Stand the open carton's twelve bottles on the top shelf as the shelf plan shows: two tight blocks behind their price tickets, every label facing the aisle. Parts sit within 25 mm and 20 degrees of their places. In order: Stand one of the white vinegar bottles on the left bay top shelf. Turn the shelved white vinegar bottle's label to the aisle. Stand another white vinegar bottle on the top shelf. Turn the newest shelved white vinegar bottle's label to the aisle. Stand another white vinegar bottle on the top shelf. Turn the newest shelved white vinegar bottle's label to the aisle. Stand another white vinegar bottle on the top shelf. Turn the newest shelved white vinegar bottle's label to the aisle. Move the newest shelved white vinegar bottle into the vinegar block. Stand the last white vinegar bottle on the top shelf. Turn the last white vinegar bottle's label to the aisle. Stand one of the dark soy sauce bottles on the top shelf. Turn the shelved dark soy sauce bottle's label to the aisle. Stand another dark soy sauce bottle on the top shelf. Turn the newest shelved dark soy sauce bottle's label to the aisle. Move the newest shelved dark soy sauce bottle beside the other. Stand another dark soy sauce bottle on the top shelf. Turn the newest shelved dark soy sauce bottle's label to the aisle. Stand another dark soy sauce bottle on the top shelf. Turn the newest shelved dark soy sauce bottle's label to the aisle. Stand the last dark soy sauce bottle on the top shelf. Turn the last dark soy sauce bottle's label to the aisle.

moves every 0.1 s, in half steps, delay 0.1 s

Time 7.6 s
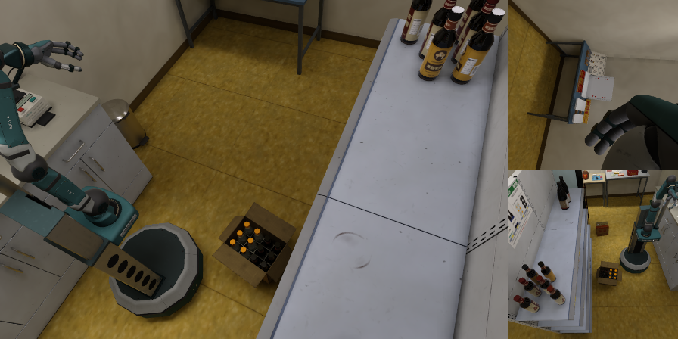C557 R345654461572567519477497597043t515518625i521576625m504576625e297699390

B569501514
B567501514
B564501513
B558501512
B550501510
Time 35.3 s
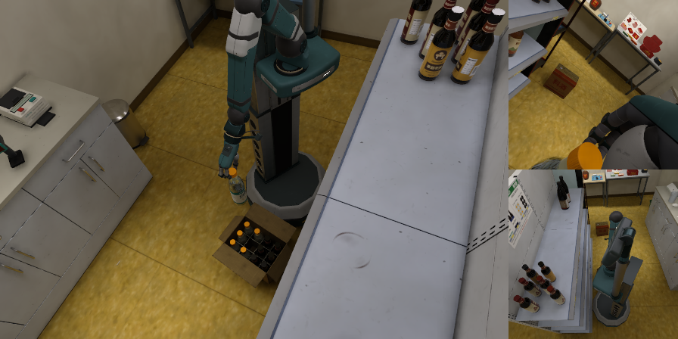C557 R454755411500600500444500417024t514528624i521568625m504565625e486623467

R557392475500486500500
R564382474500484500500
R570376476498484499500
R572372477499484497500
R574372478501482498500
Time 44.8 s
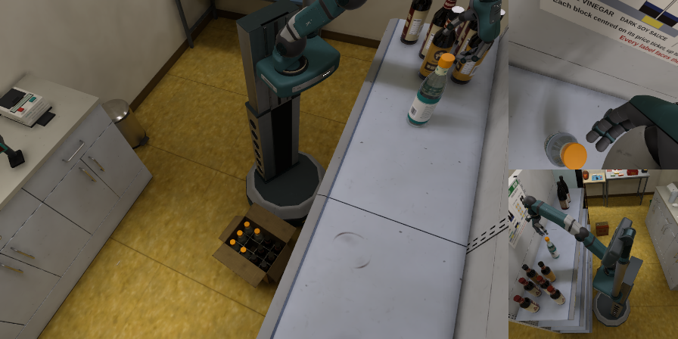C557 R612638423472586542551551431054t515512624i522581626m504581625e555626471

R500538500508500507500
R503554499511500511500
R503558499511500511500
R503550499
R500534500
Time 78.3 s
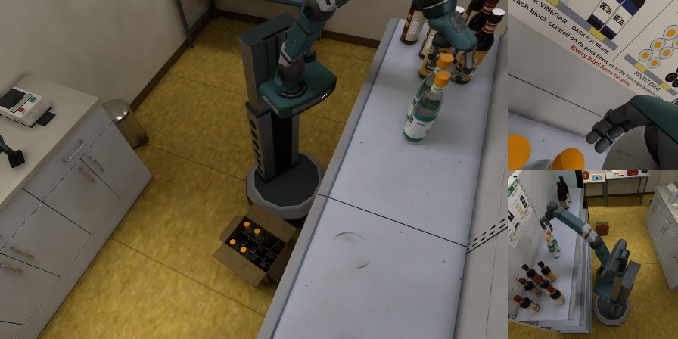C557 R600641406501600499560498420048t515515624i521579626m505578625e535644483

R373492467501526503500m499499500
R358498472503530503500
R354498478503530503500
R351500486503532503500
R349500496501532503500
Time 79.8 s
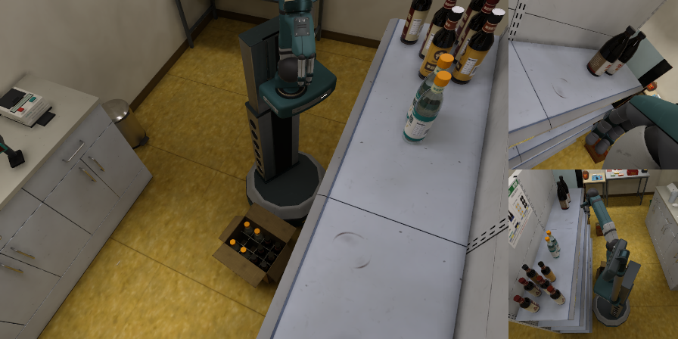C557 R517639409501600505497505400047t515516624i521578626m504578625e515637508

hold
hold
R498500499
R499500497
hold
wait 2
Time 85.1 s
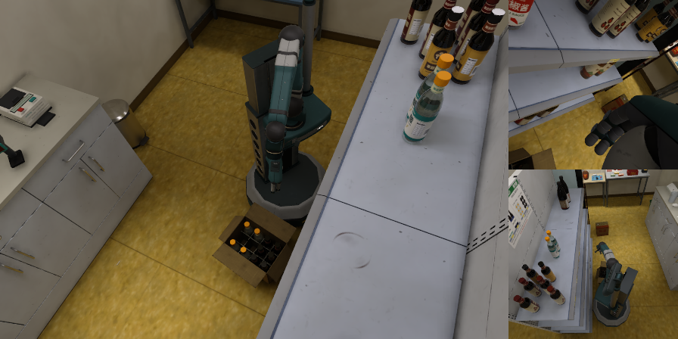C557 R492789412491599514491513401042t515518624i521576625m504576625e515691509

R460644510503502503500
R460646510503504503500
R460646510503502503500
R460646510503502503500
R461646512503502503500
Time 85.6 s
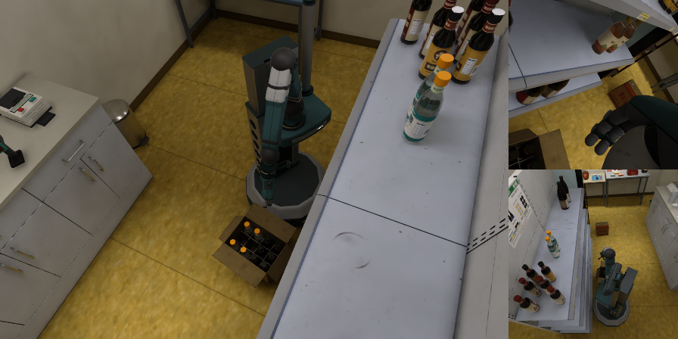C557 R482827415488598518488516402042t515518624i521576625m504576625e504697480

R461646512503502503500
R461646512503502503500
R461646512503502503500
R462646515503502503500
R462646515503502503500
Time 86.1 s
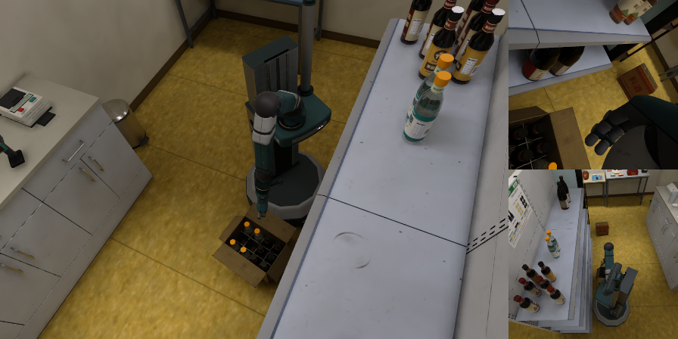C557 R472865419486597522486520403042t515518624i521576625m504576625e487721450

R464646516503502503500
R464646516503502503500
R464648516503500503500
R465646516503502503500
R467646517503502503500
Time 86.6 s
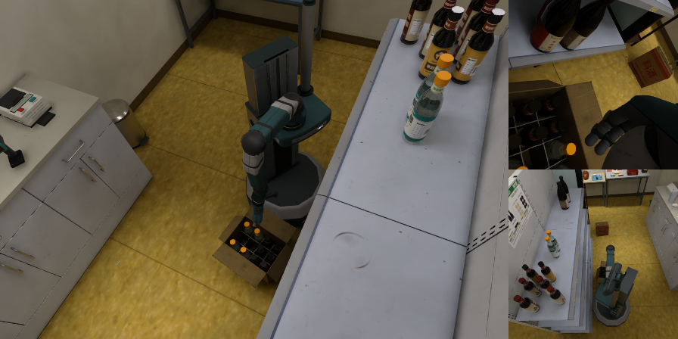C557 R463903424485595526484524404042t515518624i521576625m504576625e472758438

R467646517503502503500
R473640515
R480632512501500503500
R487620506
R495606502
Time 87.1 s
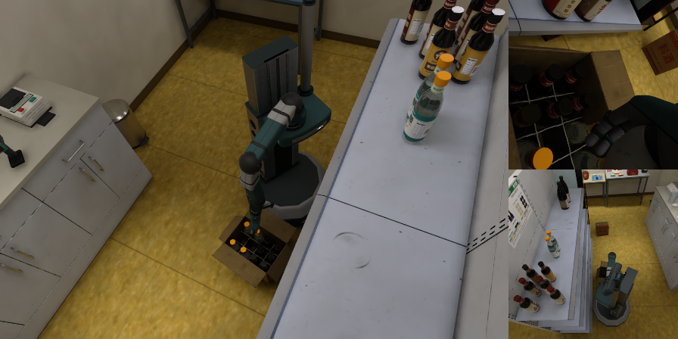C557 R457939428483594529482526405042t515518624i521576625m504576625e467793441

R498578499
R501550498
R501524496
R501508498
hold
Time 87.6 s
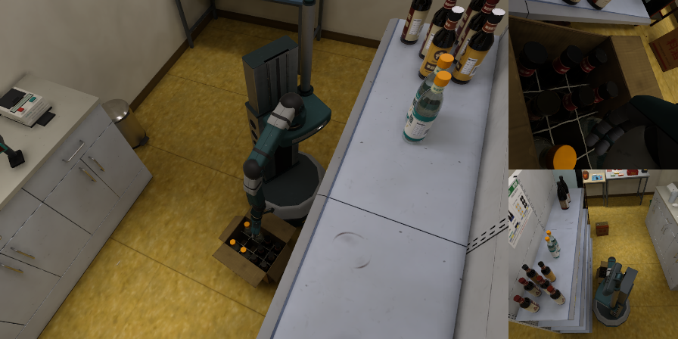C557 R457951428483594528482525405042t515518624i521576625m504576625e469805444

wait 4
R503500499
hold
hold
hold
R500512500
R503522499
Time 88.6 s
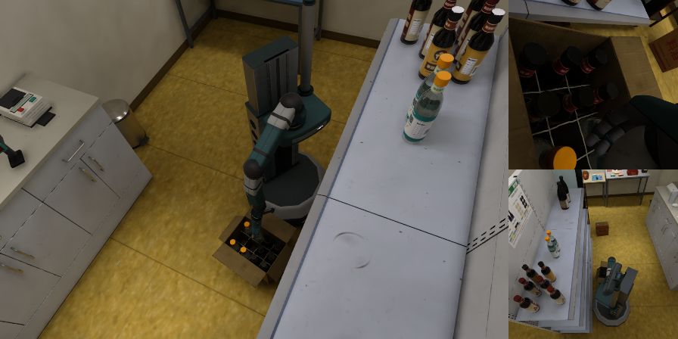C557 R457951428483594528482525405042t515518624i521576625m504576625e469806444

R503528499
R501530498
R500530500
R502526501
R501520498
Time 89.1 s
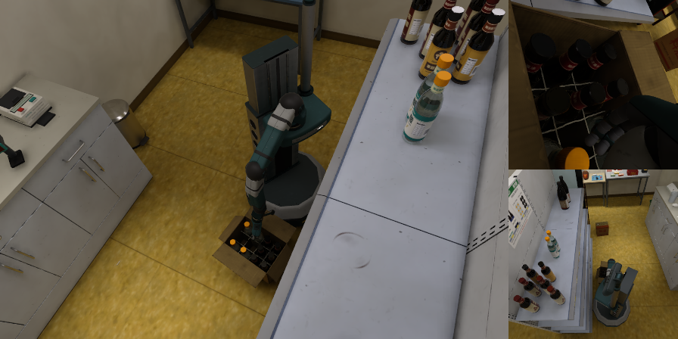C557 R457958428483594528482525405042t515518624i521576625m504576625e471813446

R500514500
R500508500
hold
hold
hold
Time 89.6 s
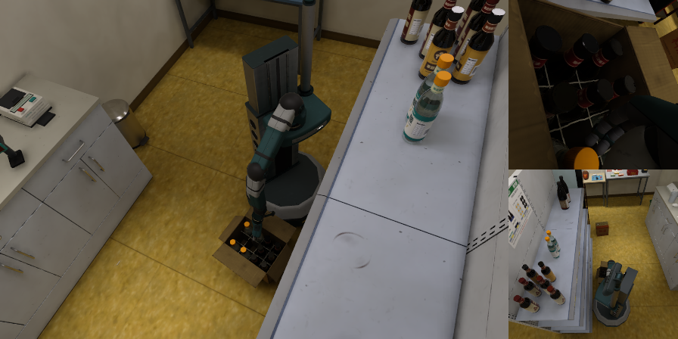C557 R457961428483594528482525405043t515518624i521576625m504576625e472816447

Rt500512500i500488500m500489500
hold
Rt500499500i500488500m500488500
Rt501505499i500497499m500502500
Rt502519494i499491496m501500498
Rt503533489i499486494m501497497
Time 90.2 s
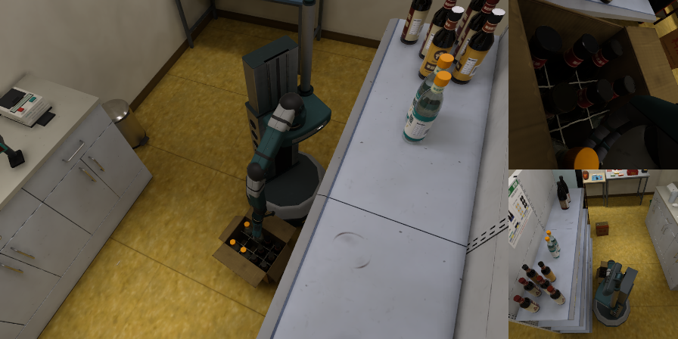C557 R457961428483594528482525405030t515521625i521567626m504566625e472816447

Rt503531489i499481493m500494497
R501500503t503529490i499476492m500493498
R503500503t503525492i499477493m500495499
Rt503519495i500481495m500498500
Ri500482495
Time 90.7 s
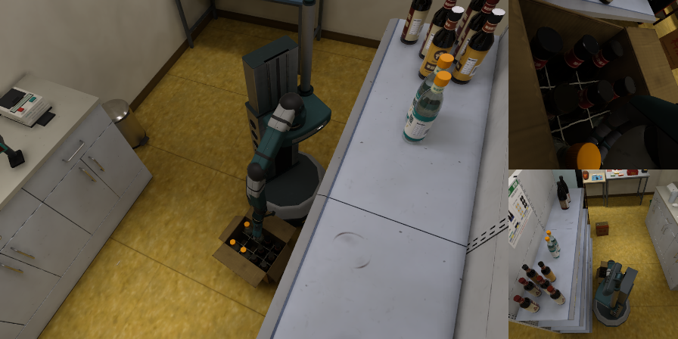C557 R458961428483595528482525405024t514527624i521569625m504563623e473816447

R499498504t503522493i499481494
R499488504t503525492i499479494m500497499
R499472502t504528490i499477493m500496499
R498446499t503529489i499475491m500495498
R498420499t503530489i498471490m501493498
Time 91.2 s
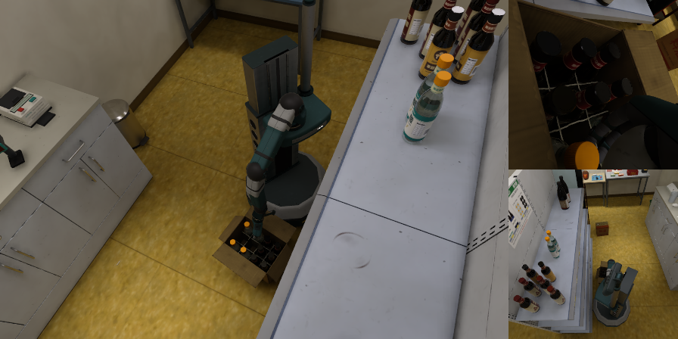C557 R458956428483595528482525405023t515528624i522570626m504563624e471810445

R498394499
R498382499
R497380501
R497384501
R497384501
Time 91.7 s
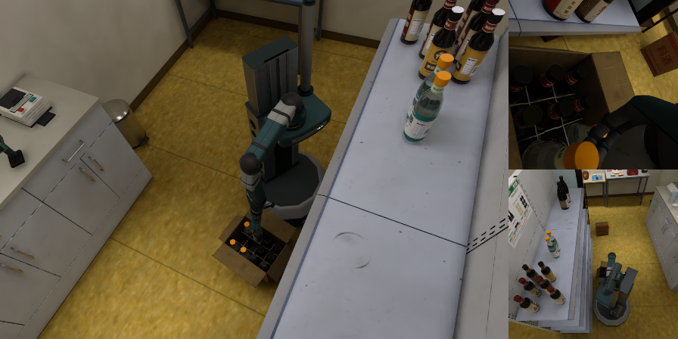C557 R458927428483595527482524405022t515528624i522570626m505562624e467782439

R497384501
R497384501
R497384501
R497384501
R494384498
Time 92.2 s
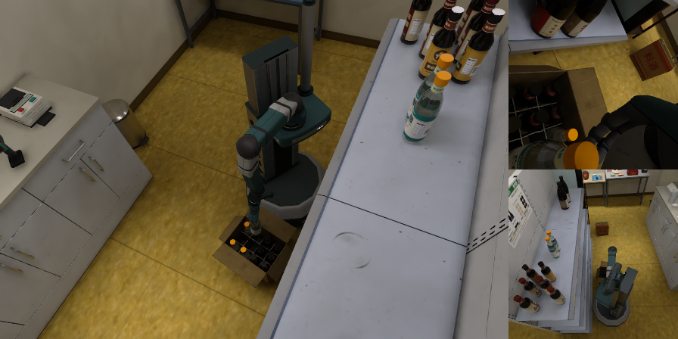C557 R458898428483595527482524405022t515528624i522570626m505562624e469752442

R487384489
R478382474
R471380460
R465380452
R467394454
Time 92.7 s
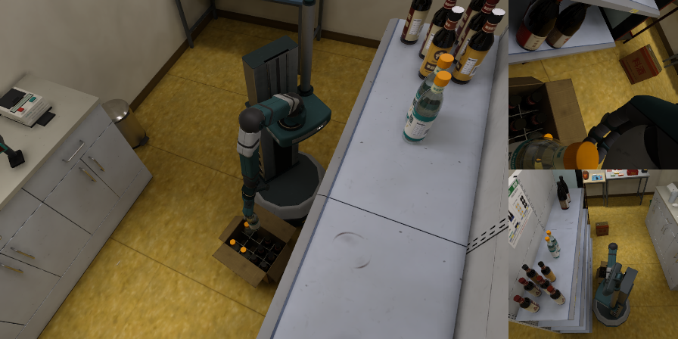C557 R453868420483595528482525405022t515528624i522569626m505562624e477725453

R474416464
R483444478
R491474490
hold
hold
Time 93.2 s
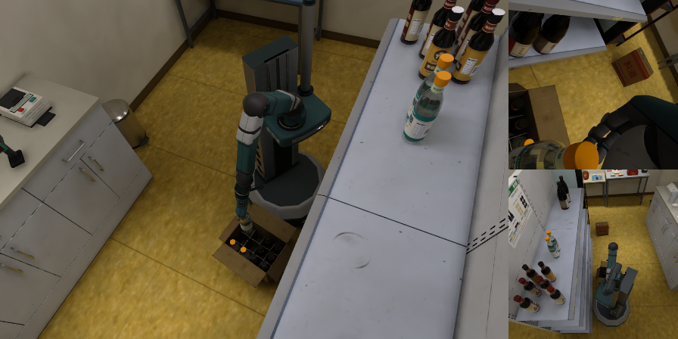C557 R449856415483594528482525405022t515528624i522569626m505562624e480718458

hold
hold
hold
R499494502
hold
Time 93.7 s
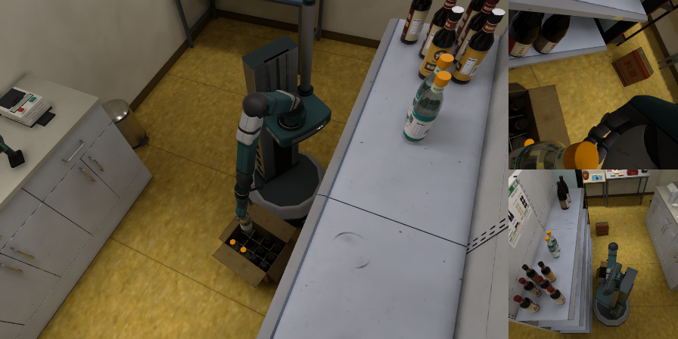C557 R449856415483594528482525405022t515528624i522569626m505562624e480718458

hold
hold
hold
R500492500t505529489
R500486500e501488503
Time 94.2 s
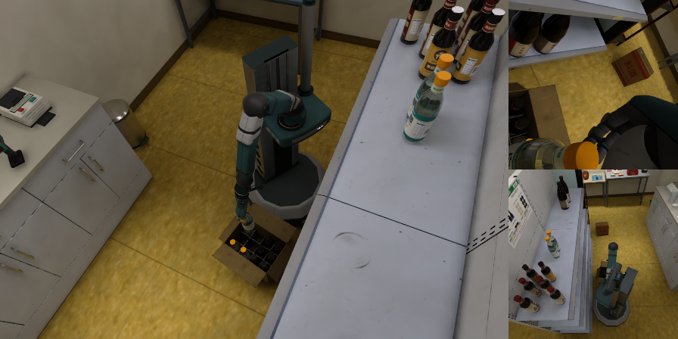C557 R449856415483594528482525405022t515528624i522569626m505562624e480718458

R499476502e500476500
R497466501e500466500
R500458500e500460500
R500450500e503454503
R500442500e506448507
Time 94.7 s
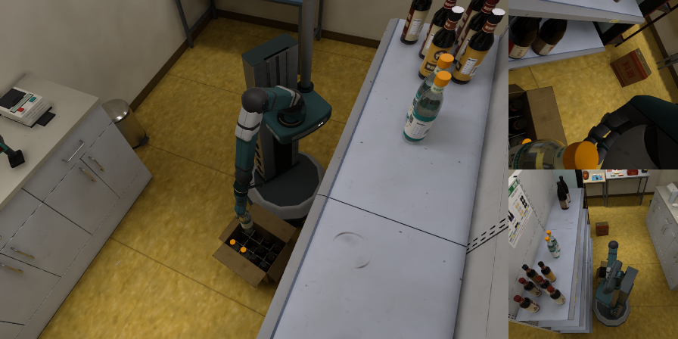C557 R449848415483594528482525405022t516528624i522569626m505561624e480709458

R500442500e505448509
R500448500e502452505
R500454500e501456503
R500454500e501456503
R500452500e501454503
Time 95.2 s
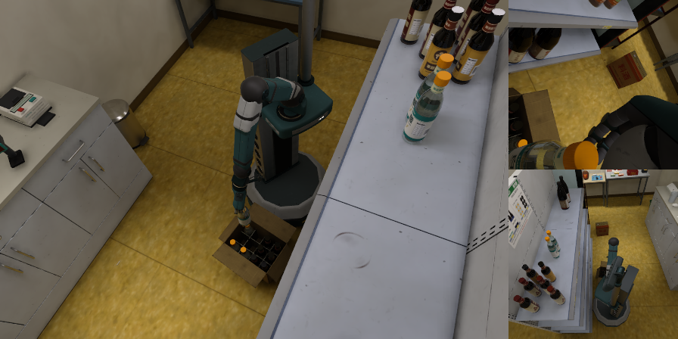C557 R449836415483594528482525405022t516528624i522570626m505561624e480699459

R500450500e501452503
R500452500e499454502
R499452502e501454503
R499454502e501456503
R500454500t502529489i498471489e501456503
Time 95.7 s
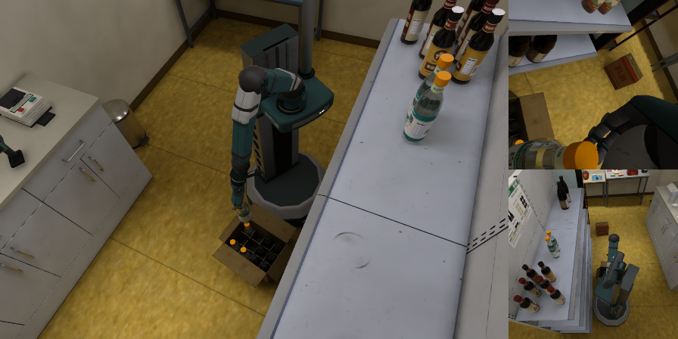C557 R449824415483594528482525405022t516528624i522570626m505561624e480686459

R500452500e501454503
R500452500e502454501
R500452500e501454503
R500454500e501456503
R500452500e501456503
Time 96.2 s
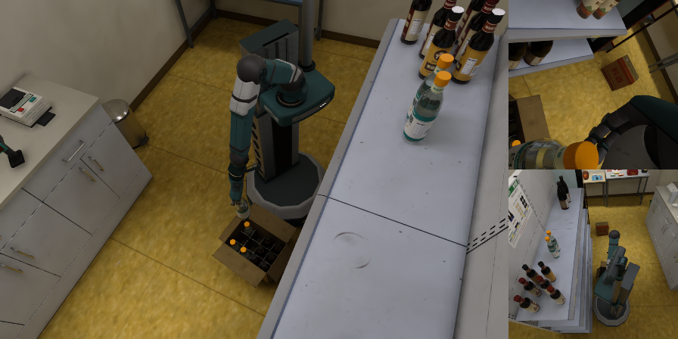C557 R449813415483594528482525405022t516528624i521569626m505561624e480675459

R499452502e501454503
R499452502e501454503
R500454500e501456503
R500456500e502458501
R500454500e501456503
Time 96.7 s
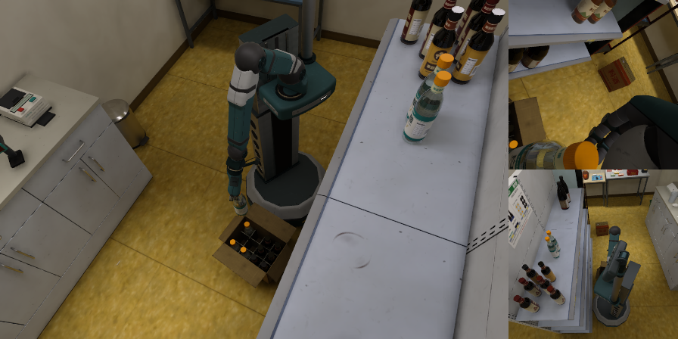C557 R449801415483594528482525405022t516528624i521569626m505561624e480664459

R500452500e501454503
R500450500e501452503
R499452502e501454503
R499458502e500458500
R500464500e497464497
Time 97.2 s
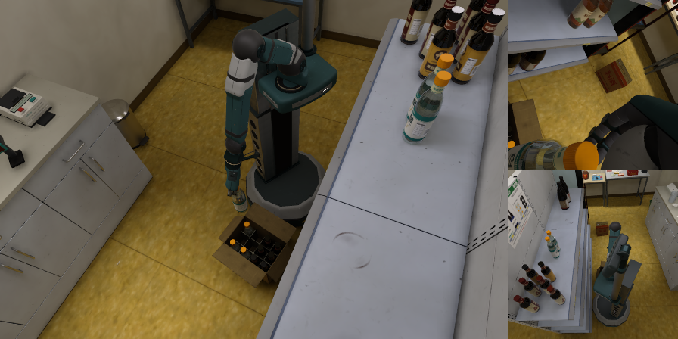C557 R449790415483594528482525405022t516528624i521569626m505561624e480653459

R500472500e497472497
Re497486497
R501492503
hold
hold
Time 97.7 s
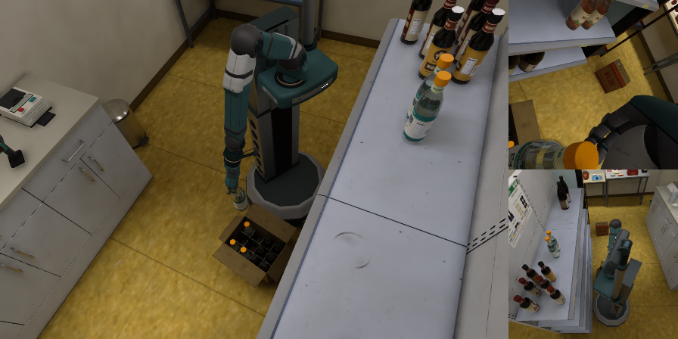C557 R449788415483594528482525405022t516528624i521569626m505561624e479649458

hold
hold
hold
R505484498
R510474496500498500500
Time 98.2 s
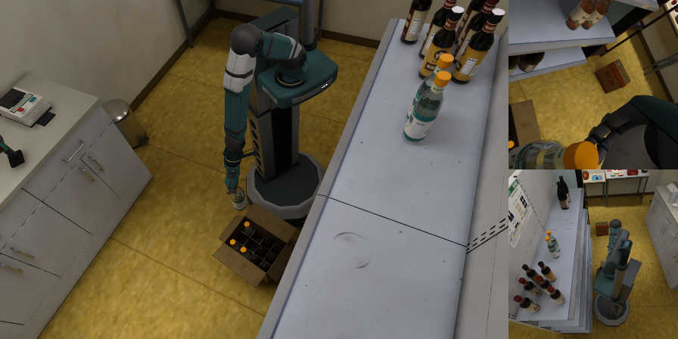C557 R449787415483595528482525405022t516528624i521569626m505561624e480649458

R517460494500496500500
R525448493500494500500t501529489
R532434489500494500500
R539420488501492498500
R549404485501490498500
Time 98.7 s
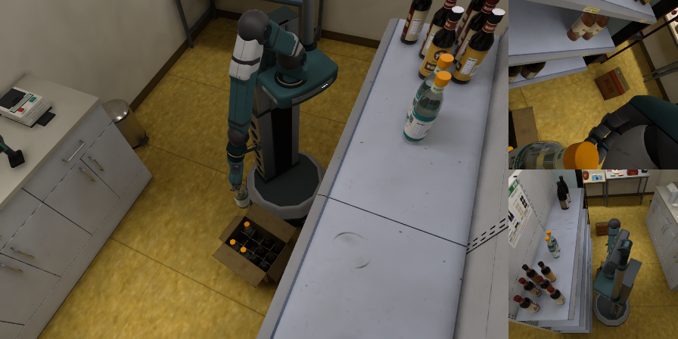C557 R456773412482595526488524404022t514528624i521569626m504561624e488639465

R556392484498488499500
R562380484498488499500
R566374485499488497500t504528490m500494497
R568372486499486497500
R567370488499486497500
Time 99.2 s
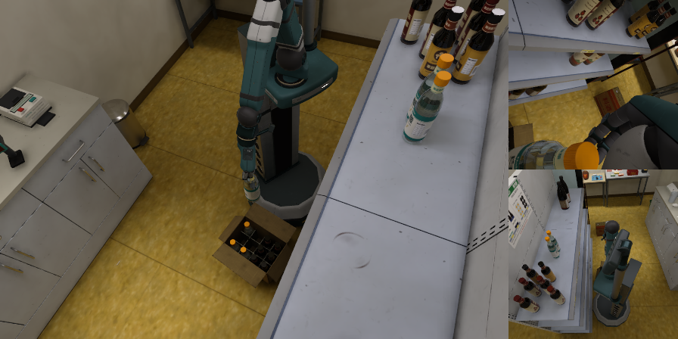C557 R472744408479595522499523403022t514528624i521569626m504561624e505626484

R568370491499486497500
R569370493499486497500
R569370493499486497500
R569370495499486497500
R570368498499486497500
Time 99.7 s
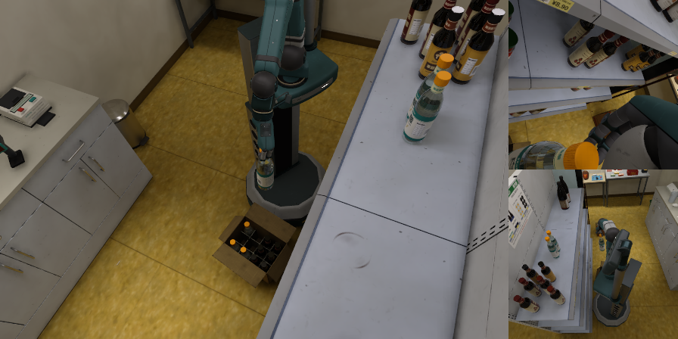C557 R489711407477596518511521403022t514528624i521569626m504561623e514622505

R569368500499486497500
R568368503499486497500
R567368505501486498500
R568370508501486498500
R570370508499486497500
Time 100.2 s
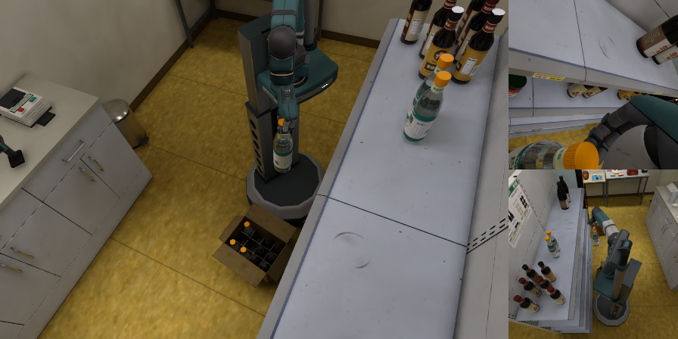C557 R505678408476596514524520405022t514528624i521569626m504561623e516622515

R572376514499486497500
R577386518499484497500
R585402523499480497500
R594416529501476498500
R601432538501472498500
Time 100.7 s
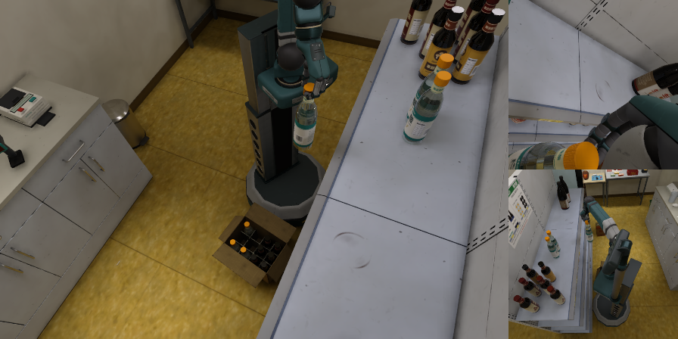C557 R525652413476597509540518410022t514528624i521569626m504561623e514622517

R605448544501470498500
R607464549501468498500
R607476549501468498500
R606486547501468498500
R603494543501468498500
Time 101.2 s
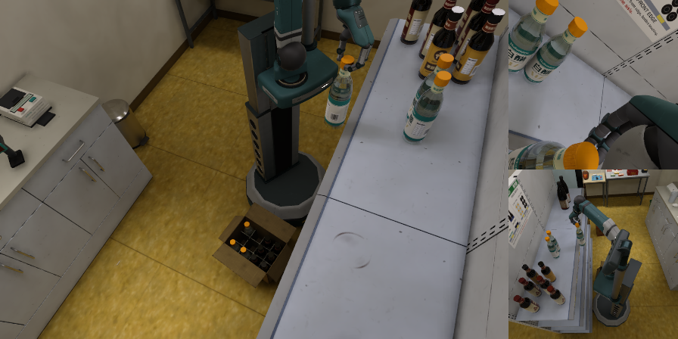C557 R551644424474597502564518425022t514528624i521569626m504561623e512622518

R597498538501472498500
R593498533501474498500t505529489m501496498
R589498520501476498500
R585500513501480498500
R581500507501482498500
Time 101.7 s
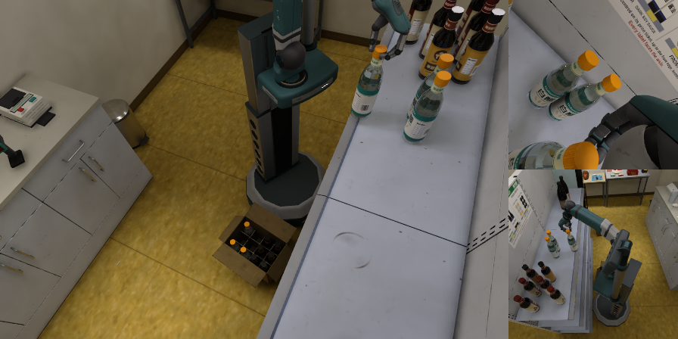C557 R573645430475597496579518442022t515528624i521569626m505561623e513622513

R575500506501484498500
R566500507501486498500
R557498508501490498500
R545496505501492498500
R537498504501492498500
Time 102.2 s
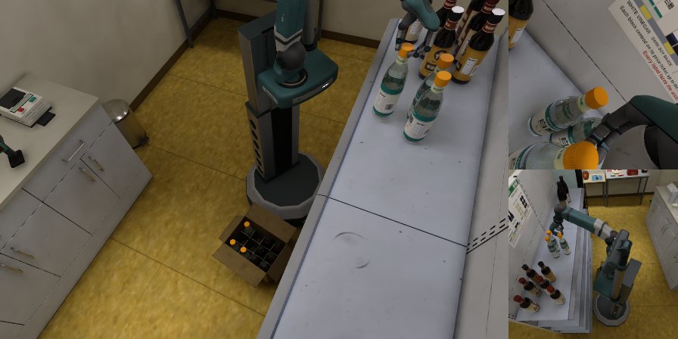C557 R588645430476597494585518451022t515528624i521569626m505561623e519622506

R526498504
R517496505501496498500
R507494503
hold
hold
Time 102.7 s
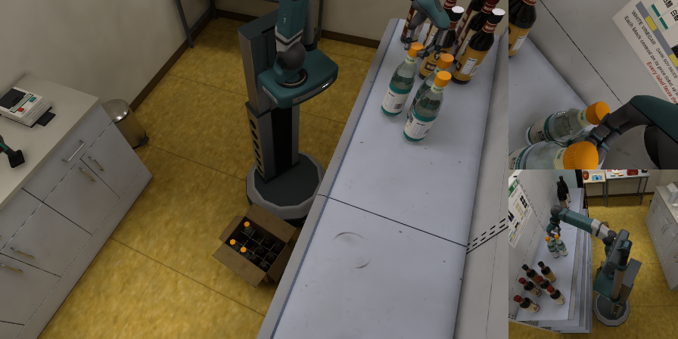C557 R592646430476597493587518453022t515528624i521569626m505561623e520622504

R502496501501500498500
R504498500501502498500
R508502501501504496500
R511504500501506496500
R513504501503506497500
